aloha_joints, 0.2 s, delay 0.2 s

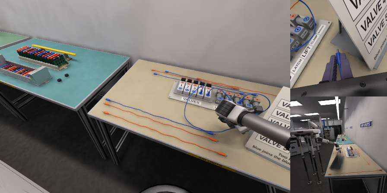R joints 68 104 -111 113 -133 79 113, 764 -266 58, 41 -62 -67, -83 -55 0, 10. Torso joints 655. Base. Camera 246 33 591, 67 29 -69, 39 -92 0
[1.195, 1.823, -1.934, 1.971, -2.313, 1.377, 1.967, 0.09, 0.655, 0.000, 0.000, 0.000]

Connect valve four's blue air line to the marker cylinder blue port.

[1.354, 1.883, -1.710, 1.979, -1.922, 1.117, 1.322, 0.00, 0.656, 0.000, 0.000, 0.000]
